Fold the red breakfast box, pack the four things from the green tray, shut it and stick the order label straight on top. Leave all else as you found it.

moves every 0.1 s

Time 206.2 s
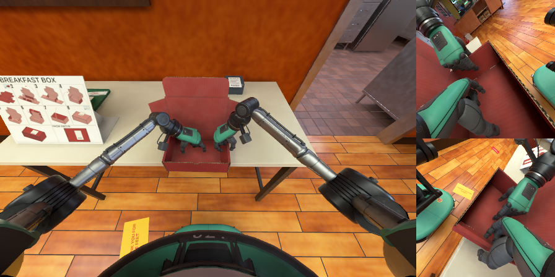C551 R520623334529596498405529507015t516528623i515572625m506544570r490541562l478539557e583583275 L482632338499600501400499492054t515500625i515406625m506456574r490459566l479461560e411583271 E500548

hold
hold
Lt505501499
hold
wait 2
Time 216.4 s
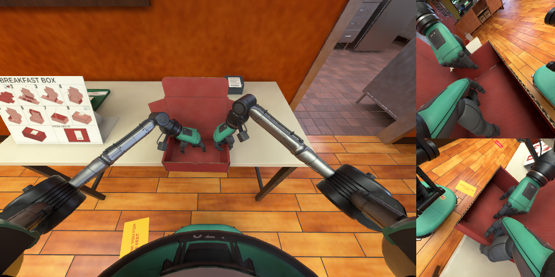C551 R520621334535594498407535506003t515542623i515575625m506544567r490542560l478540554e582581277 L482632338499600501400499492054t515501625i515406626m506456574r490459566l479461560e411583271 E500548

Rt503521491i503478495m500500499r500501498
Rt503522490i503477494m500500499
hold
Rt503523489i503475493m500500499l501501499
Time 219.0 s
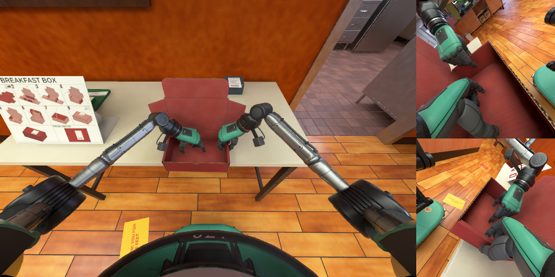C551 R520623335509600501401508507001t515540625i516565624m506546560r490543556l478542551e588585269 L482633339499600501400499492054t514500624i515405626m506456574r490459566l479461560e411583272 E500548

Lt506497502
Rt501510497 Li502500499
Rm500499504
R501513500498500500500m500499503r500500501l500499501 Li501500499
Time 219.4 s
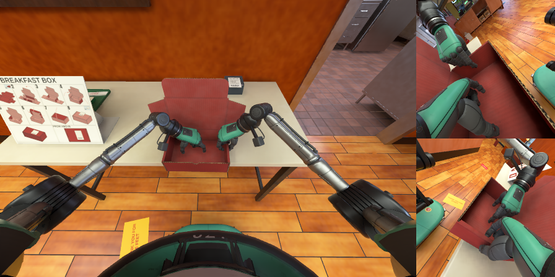C551 R520623335509600501401508507001t515539625i516566624m506546560r490543556l478542551e588585270 L482633339499600501400499492055t514501625i516405625m506456574r490459566l479461560e411583272 E500548

R502512500498500503500t500506498i499501501m500498504r500499502
R503512500499500508500t500496499i499502501m500500506r500499504l501498503 Lt506497500i500501500
R503512500499500508500t500487499i499503501m500498509r500498508l501498506
Rt500486500m500498513l501499504
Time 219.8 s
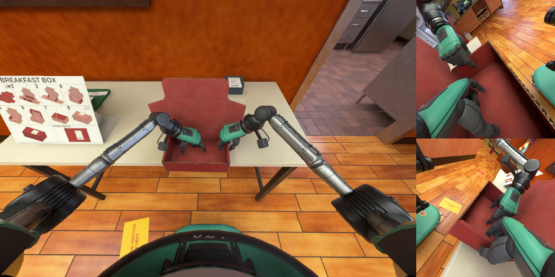C551 R520623335499600502400499507009t515532624i515568625m506545561r490541562l478539556e589586267 L482633339498600501400499492055t514501624i516405625m506456574r490459566l479461560e411583272 E500548

R503512500t500488500m500498514r500500504 Li499502501
Rt500494500m500500515r500500502l500500502
Rt500498500m499501514r500500502 Lt507497501
Rm499502514
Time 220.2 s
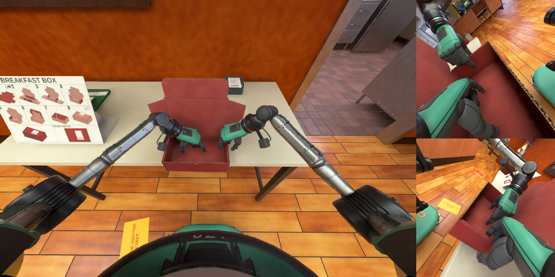C551 R521622335498600503400498507017t515524625i515569625m507541567r490541566l478539558e589586267 L482633339499600501400499492055t514501624i515405625m506456574r490459566l479461560e411583272 E500548

Rm499503514l501500501
Rt500501500m499504513l501500501
R501516501t500499500i500501501m499505514 Lt508497500
R500503501494503498500t500494500i500507501m499505514
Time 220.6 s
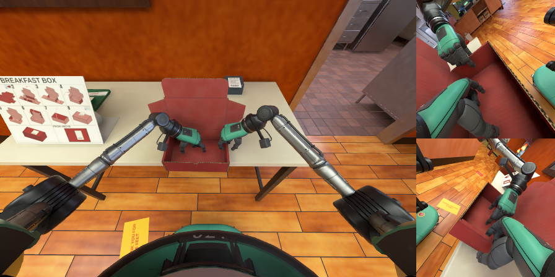C551 R521622335498600503400498507017t515524625i515571626m506541570r490541566l479539559e590586267 L482633339499600501400499492055t514501624i515406625m506456574r490459566l479461560e411583272 E500548

R500486502491507498500t500490500i500509500m500505515
R500473503490510500500m500505512 Lt509496501
R502467503491512502500m500503503 Li499502500
R506475502490513503500m500499496
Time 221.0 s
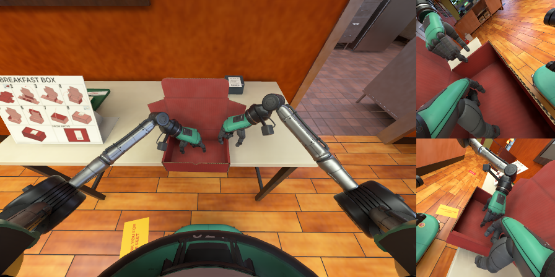C552 R522611334496599490403498522033t515514625i515579625m506547584r490541566l479539559e590584268 L482632338499600501400499493055t516501624i516405625m506456574r490459566l479461560e411583271 E500548

R509487501488514504500m500498494
R510494502488514506500m500498494 Lt507496501
R510496502488514506500
R510496502488515506500m500499498 Li499502501
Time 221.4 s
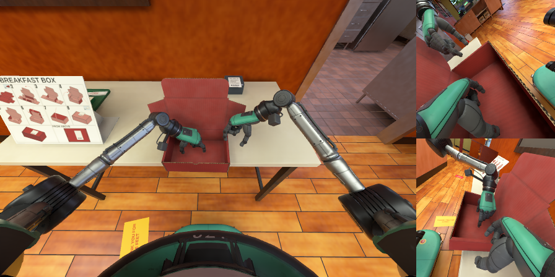C551 R526608334484596475409496542033t515514625i515579625m506545577r490541566l479539559e592584267 L482633338499600501400499493055t515501624i515405625m506456574r490459566l479461560e411583271 E500548

R510496501488515506500m500499498
R511497501488515506500
R511496502488515506500m500499498
R510496502488515506500
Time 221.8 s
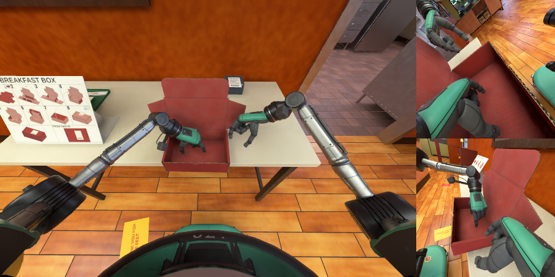C551 R530605333469588465421497562032t515514625i515579625m506543575r490541566l479539559e594584263 L482632338500600501400500493055t515501624i515406626m506456574r490459566l479461560e411583271 E500548

R510496501489514506500 Lt506495502i499502500
R511498502490515507500
R512500504492515509500
R513501506493516510500
